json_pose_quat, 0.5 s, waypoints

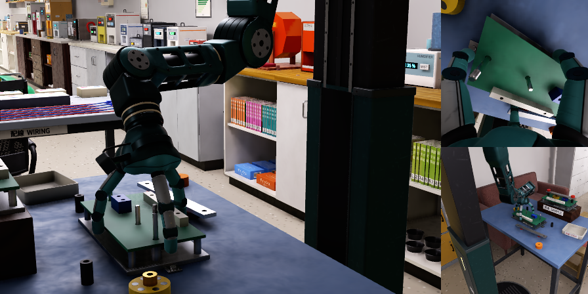R 409 192 880, 0 0 -100, 5 -100 0, 144, tips 0 -82 152, 69 40 152, -69 40 152. Base. Camera 681 1061 1202, -40 -89 -21, -91 41 -1
{"arm": {"position": [0.409, 0.192, 0.880], "rotation": [0.002, 1.000, 0.026, 0.000], "gripper": 0.144, "thumb": [0.000, -0.082, 0.152], "index": [0.069, 0.040, 0.152], "middle": [-0.069, 0.040, 0.152]}, "base": [0.000, 0.000, 0.000]}

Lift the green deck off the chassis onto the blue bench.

{"arm": {"position": [0.409, 0.193, 0.880], "gripper": 0.123, "thumb": [0.000, -0.069, 0.156], "index": [0.043, 0.025, 0.156], "middle": [-0.044, 0.025, 0.156]}}
